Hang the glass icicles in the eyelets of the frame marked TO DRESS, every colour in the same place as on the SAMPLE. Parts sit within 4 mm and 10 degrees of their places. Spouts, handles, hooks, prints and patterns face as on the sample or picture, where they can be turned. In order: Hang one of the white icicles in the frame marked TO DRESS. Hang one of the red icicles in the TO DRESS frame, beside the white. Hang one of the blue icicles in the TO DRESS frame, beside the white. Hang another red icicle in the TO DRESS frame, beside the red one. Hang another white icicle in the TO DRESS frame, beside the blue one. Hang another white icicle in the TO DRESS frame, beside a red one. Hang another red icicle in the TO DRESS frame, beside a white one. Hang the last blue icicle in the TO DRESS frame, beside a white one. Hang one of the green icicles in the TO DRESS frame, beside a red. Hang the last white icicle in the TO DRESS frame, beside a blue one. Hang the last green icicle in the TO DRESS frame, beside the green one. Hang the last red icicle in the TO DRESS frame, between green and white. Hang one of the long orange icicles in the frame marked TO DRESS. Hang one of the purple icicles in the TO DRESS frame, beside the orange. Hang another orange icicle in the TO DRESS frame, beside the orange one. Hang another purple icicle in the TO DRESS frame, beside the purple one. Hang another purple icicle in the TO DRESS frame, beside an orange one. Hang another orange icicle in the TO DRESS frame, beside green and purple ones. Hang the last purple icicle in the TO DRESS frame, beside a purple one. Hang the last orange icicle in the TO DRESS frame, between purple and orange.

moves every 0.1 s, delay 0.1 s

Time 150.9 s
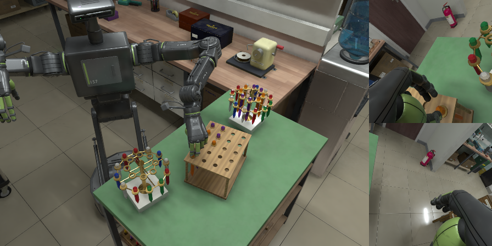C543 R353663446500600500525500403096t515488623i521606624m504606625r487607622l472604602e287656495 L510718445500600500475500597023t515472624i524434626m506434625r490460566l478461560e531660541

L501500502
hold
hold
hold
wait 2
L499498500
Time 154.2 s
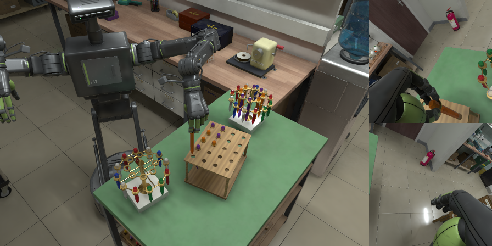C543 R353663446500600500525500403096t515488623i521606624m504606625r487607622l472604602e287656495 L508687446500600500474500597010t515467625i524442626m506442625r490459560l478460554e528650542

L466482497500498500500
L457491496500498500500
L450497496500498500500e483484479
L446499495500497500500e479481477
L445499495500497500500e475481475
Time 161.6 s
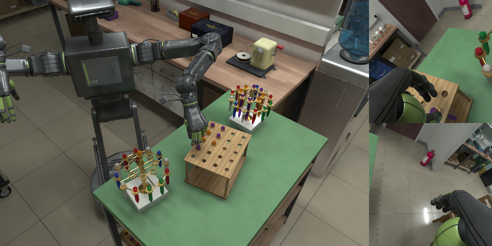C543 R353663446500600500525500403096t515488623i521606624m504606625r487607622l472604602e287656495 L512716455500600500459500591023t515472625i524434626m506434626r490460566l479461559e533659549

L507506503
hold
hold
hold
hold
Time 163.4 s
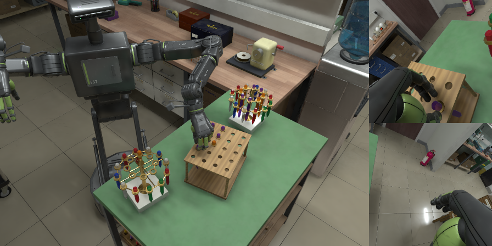C543 R353663446500600500525500403096t515488623i521606624m504606625r487607622l472604602e287656494 L516724456500600500458500591021t515471625i524434626m506435626r490460566l479461559e534663550

L500502501t500493499i500507499m500506499
Lt500499499i500507499m500506499
Lt500495498i500502499m500502499
Lt501491497i499503498m500502498r500500498l500499499
Li499501499m500501499r500500497l501500497
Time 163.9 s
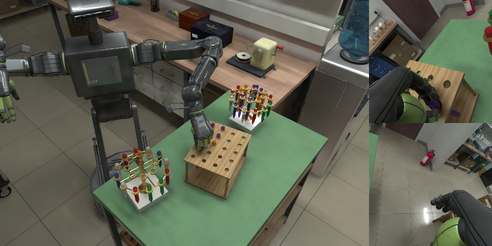C543 R353663446500600500525500403096t515488623i521606624m504606625r487607622l472604602e287656494 L517726456500600500458500591011t514468625i524443626m506443626r490460566l479461559e534663550

hold
L500498501t501492498i499503499r500500497l501500497
L500491501
L500481501
L499466501m500504498r499499498l500499499
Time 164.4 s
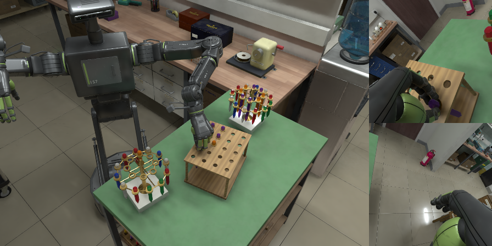C543 R353664446500600500525500403096t515488623i521606624m504606625r487607622l472604602e287656494 L517725456500600500458500591010t515466624i524441625m506441626r491460562l479461556e534663550

L499453501
L499444501
L499443501m500503499r500499499l500499499e495481499
L496444501e494479497
L492448499500501500500e493480494
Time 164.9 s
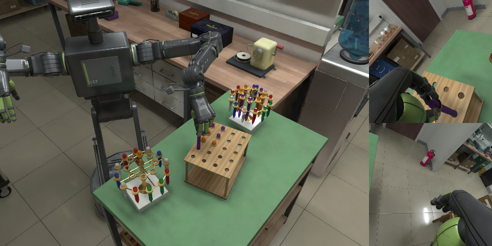C543 R353663446500600500525500403096t515488623i521606624m504606625r487607622l472604602e287656495 L517700456500600500458500591010t515466624i524441625m506441625r490459560l479460554e533657551

L485457496500502500500e491481489
L478468493500502500500e490482486
L469481490500503500500e489484482
L461490487500504500500e488485479
L454497484500505500500e485485474
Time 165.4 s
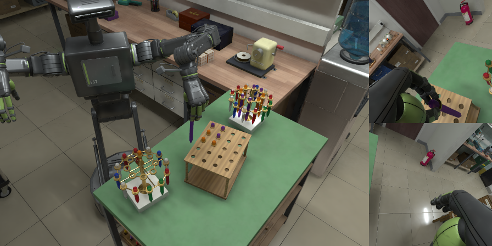C543 R353663446500600500525500403096t515488623i521606624m504606625r487607622l472604602e288656494 L507681453500600500461500592010t515466624i524441625m506441626r490459559l479459554e528647546

L450498482500505500500e482485471
L450499482500505500500e480486470
L452499484499505500500e479488471
L457499486499505500500e480490475
L465499489500504500500
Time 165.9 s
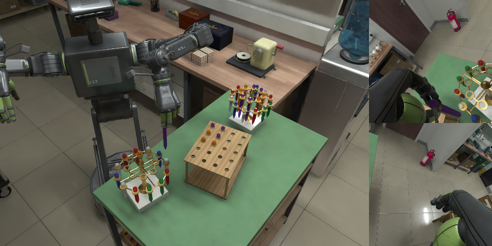C543 R353664446500600500525500403096t515488623i521606624m504606625r487607622l472604602e287656494 L481680443500600500470500595010t515466624i524441625m506441626r490459559l479459554e518639531

L474499492500503501500
L482500495
L491502497499501500500
L497503500
L500503501
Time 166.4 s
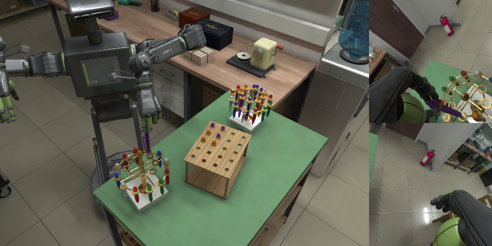C543 R353664446500600500525500403096t515488623i521606624m504606625r487607622l472604602e287656495 L467681439500600500475500597010t515466624i524441625m506441626r490459559l479459554e511637523

hold
L501500502
hold
hold
hold
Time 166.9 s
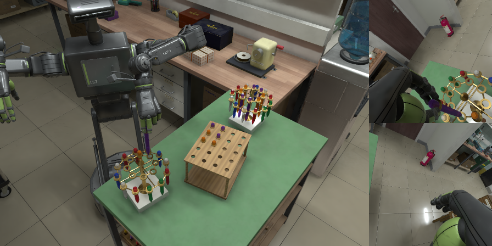C543 R353664446500600500525500403096t515488623i521606624m504606625r487607622l472604602e287656495 L467682439500600500475500597010t515466624i524441625m506441626r490459559l479459554e511637523

Lm500504498
hold
L502499502
hold
hold
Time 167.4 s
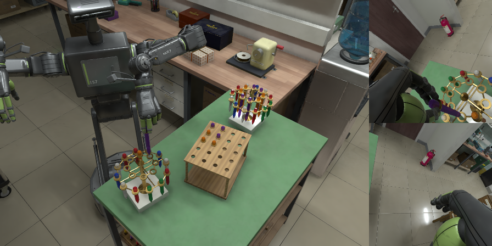C543 R353664446500600500525500403096t515488623i521606624m504606625r487607622l472604602e287656495 L467682439500600500475500597010t515466624i524441625m507441625r490459559l479459554e511637523

hold
L501501502
L501503502
L501504502
L500505502
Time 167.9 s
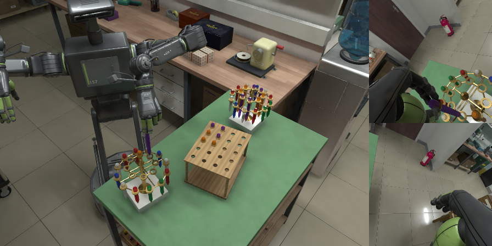C543 R353664446500600500525500403096t515488623i521606624m504606625r487607622l472604602e287656495 L468683439500600500475500597010t515466624i524441625m507441625r490459559l479459554e512638523

L500506502
L501506502
L501504501
hold
hold
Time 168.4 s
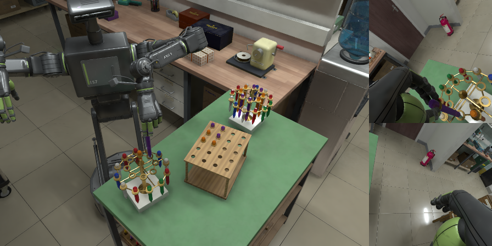C543 R353664446500600500525500403096t515488623i521606624m504606625r487607622l472604602e287656495 L468686439500600500475500597010t515466624i524441625m507441625r490459559l479459554e512639523

L500498502
hold
hold
L501506502
L501515502e501503498
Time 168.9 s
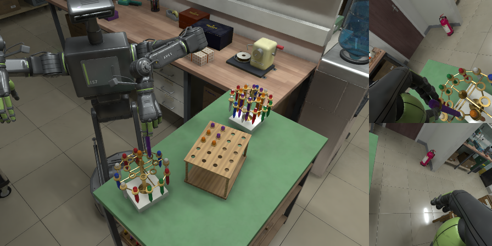C543 R353664446500600500525500403096t515488623i521606624m504606625r487607622l472604602e287656495 L468687439500600500475500597010t515466624i524441625m507441625r490459559l479459554e512639523

L501528502e502507496
L501537501e504512494
L501542502e504516493
L501541502t500493498i500504499m499504498e503516492
L500536502
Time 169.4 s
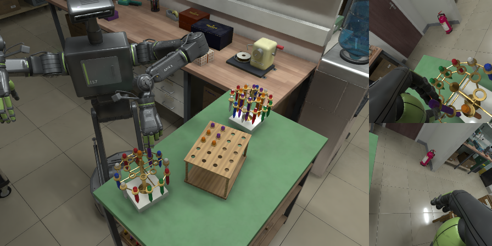C543 R353664446500600500525500403096t515488623i521606624m504606625r487607622l472604602e287656495 L468705440500600500475500597010t515466624i524441625m507441625r490459559l479459554e514644521

L500528502
L500520502
L500512502t500495499i499503499m500503499
L500505502t500498500i500501500m500501500
Lt500501500i500499500m500499500
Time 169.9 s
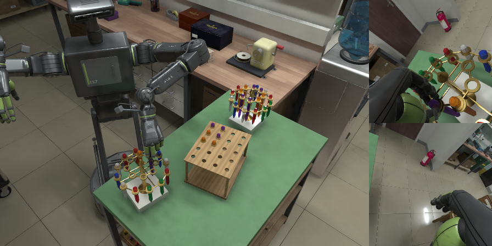C543 R353664446500600500525500403096t515488623i521606624m504606625r487607622l472604602e287656495 L467717440500600500475500597010t515466625i524441625m506442625r490459559l479459554e515650518

Lt500503500i500497500m500496500
L501499501t500505500i500495500m500494500
Lt500505500i499494500m500494500r500500502l500501502
Lr500501505l500502503
Lt500501500i499498500
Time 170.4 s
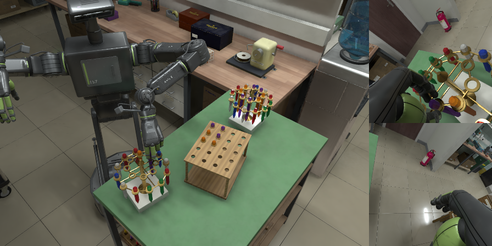C543 R353664446500600500525500403096t515488623i521606624m504606625r487607622l472604602e287656495 L467717440500600500475500597021t515472625i524435626m506435625r490459560l478460555e515650518

Lr500501504l501501503
Lr500500502
Lr500500502
Ll500500502
hold
L501498501
L501491501
L501483502
